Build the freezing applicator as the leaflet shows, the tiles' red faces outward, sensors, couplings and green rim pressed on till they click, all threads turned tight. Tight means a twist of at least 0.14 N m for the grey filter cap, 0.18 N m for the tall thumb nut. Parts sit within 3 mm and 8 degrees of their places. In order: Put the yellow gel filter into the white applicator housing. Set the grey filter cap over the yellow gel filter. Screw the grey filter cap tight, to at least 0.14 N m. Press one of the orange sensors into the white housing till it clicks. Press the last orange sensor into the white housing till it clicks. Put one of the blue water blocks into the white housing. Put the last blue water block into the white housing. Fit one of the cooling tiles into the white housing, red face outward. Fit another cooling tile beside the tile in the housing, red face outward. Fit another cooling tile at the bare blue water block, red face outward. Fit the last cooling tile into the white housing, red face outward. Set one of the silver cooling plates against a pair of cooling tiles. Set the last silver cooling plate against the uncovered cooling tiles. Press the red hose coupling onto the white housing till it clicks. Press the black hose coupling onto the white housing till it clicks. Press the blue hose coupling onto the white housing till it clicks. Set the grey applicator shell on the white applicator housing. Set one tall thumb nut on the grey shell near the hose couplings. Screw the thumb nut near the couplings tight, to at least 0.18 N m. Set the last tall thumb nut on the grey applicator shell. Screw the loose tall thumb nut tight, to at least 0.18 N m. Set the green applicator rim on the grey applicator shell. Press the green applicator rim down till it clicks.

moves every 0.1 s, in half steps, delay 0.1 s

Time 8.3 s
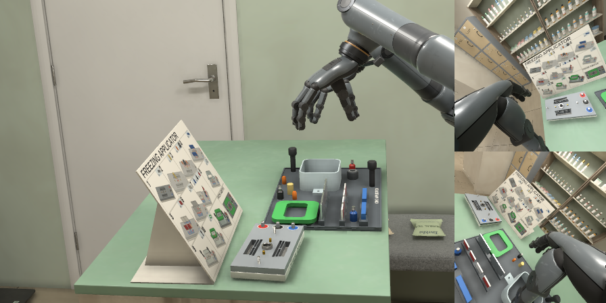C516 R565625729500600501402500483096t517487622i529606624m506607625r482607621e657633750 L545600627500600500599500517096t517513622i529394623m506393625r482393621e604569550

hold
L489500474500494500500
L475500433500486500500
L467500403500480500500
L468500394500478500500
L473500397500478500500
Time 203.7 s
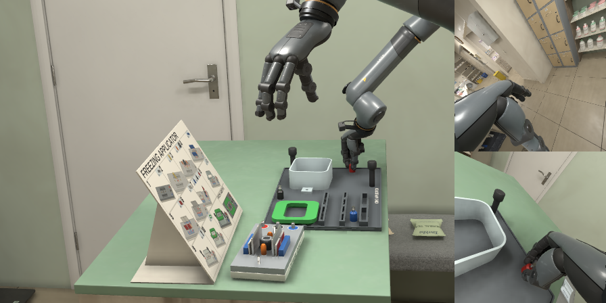C516 R584676776500600500477500597010t517533623i525559625m506561624r487540559e645560754 L520570545500600500571500570096t517513622i529394623m506393625r482393621e612547518

Rt501513496
Rt502513496r500501499
hold
Rt502514496m500493498r500501499
hold
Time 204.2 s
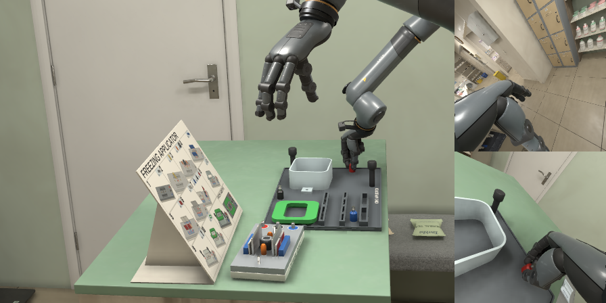C516 R584676776500600500477500597010t517533623i525559624m506561624r487542557e645560754 L520570545500600500571500570096t517513622i529394623m506393625r482393621e612547518

Ri499493498
Rt502515495i499492498m500493497
hold
hold
hold
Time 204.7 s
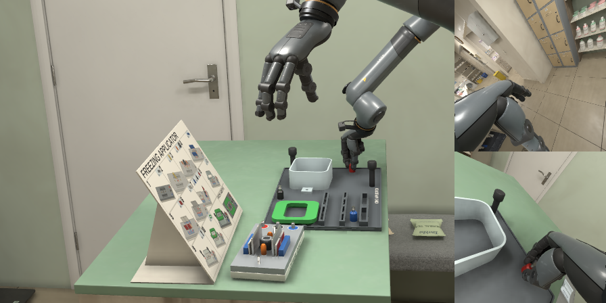C516 R584676776500600500477500597010t517534623i525559625m506561625r486543556e645560754 L520570545500600500571500570096t517513622i529394623m506393625r482393621e612547518

hold
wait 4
R500490500
R499478498
R494456492
R486438477
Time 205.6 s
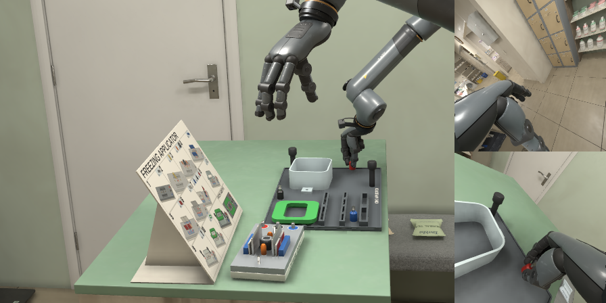C516 R583673776500600500477500597010t517534623i525559625m506561625r486543556e647559754 L520570545500600500571500570096t517513622i529394623m506393625r482393621e612547518

R470438452
R452450429500498500500
R442468416
R435484410
R434494408
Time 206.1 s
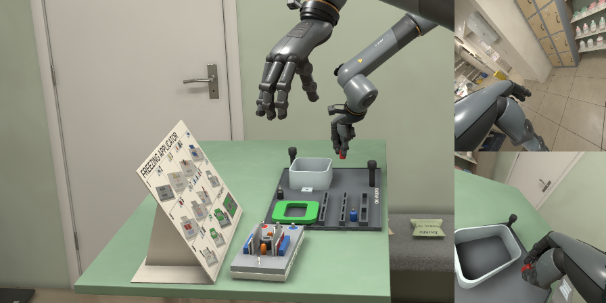C516 R573660760499600500476500597010t517534623i525559625m506561625r486543556e648558753 L521570545500600500571500570096t517513622i529394623m506393625r482393621e612547518

R436498407
R441500408
R438500407
R439500408
R436500407
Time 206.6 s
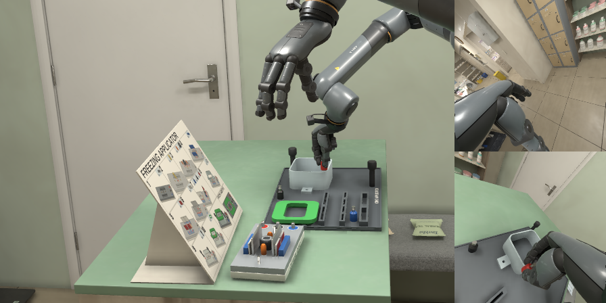C516 R556660735500600500476500597010t517534623i525559625m506561625r486543556e625559749 L521570545500600500571500570096t517513622i529394623m506393625r482393621e612547518

R437500409e414510453
R438500407e415510446
R439500408
R439500408
R439500410499498503500
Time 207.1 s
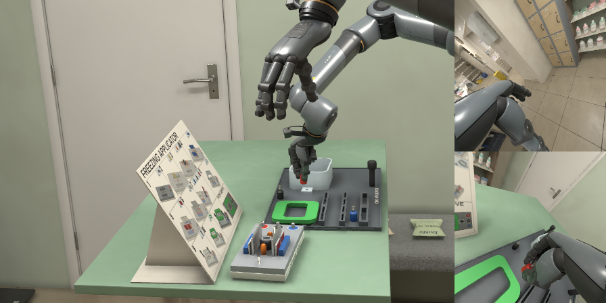C516 R539660710500600500476500597010t517534623i525559625m506561625r486543556e601563736 L520570545500600500571500570096t517513622i529394623m506393625r482393621e612547518

R439500408
R439500408
R439500408
R439502410
R443502413
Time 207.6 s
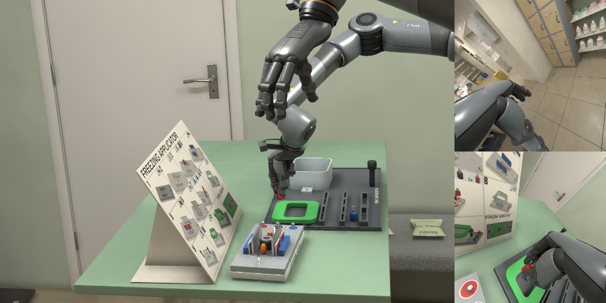C516 R522660685499600500476500597010t517534623i525559625m506561625r486543556e586570717 L520570545500600500571500570096t517513622i529394623m506393625r482393621e612547518

R449504424
R456508436
R469514456t503514495m500492496
R482518473
R491514489
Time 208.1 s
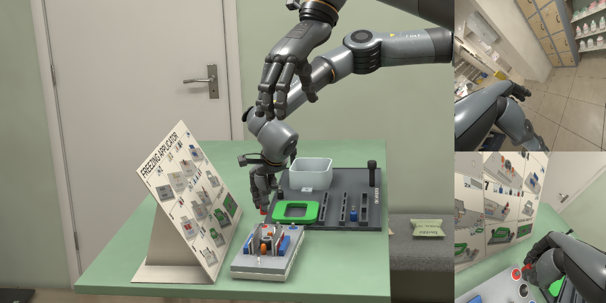C516 R510662668499600500476500597010t517534623i525559625m506561624r486543556e578577696 L520570545500600500571500570096t517513622i529394623m506393625r482393621e612547518

hold
R499500503501500502500
R501500502
hold
hold
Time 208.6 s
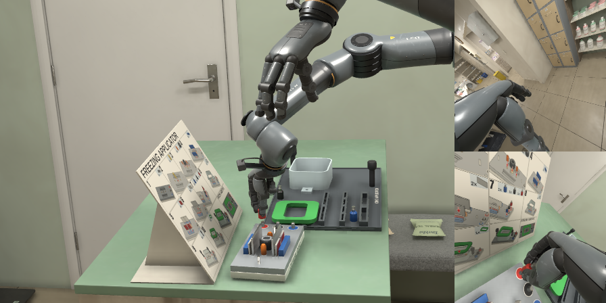C516 R509664667499600501475499597010t518533623i525559625m506561624r486543556e578579694 L520570545500600500571500570096t517513622i529394623m506393625r482393621e612547518

R501506502503500501500
R501512502505500502500
R503518503
R504518505
R502512506
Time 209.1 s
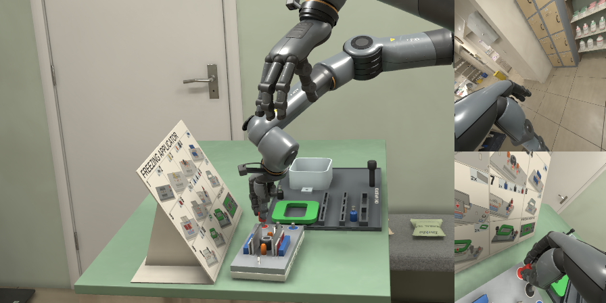C516 R510667667498600503476497597010t518533623i525559625m506561624r486543556e578580693 L520570545500600500571500570096t517513622i529394623m506393625r482393621e612547518

hold
hold
hold
R500512500t501518494i499490496m500492496r500500501
R500520500t503529487i499484493m500486493
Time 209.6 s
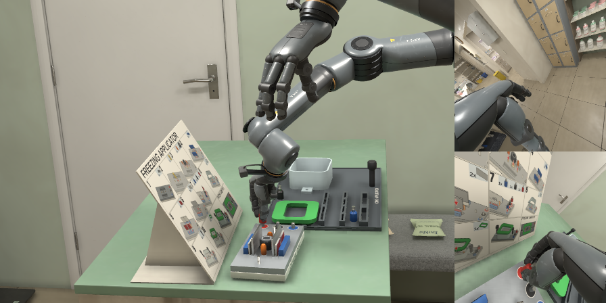C516 R510667668497600503475497597010t518533623i525559625m506561624r486543556e578581693 L521570545500600500571500570096t517513622i529394623m506393625r482393621e612547518

R502526499t504535484i499482492m500484492
R500528500t505535483
R501532502m500484492
R503536501i499482492
R501530502
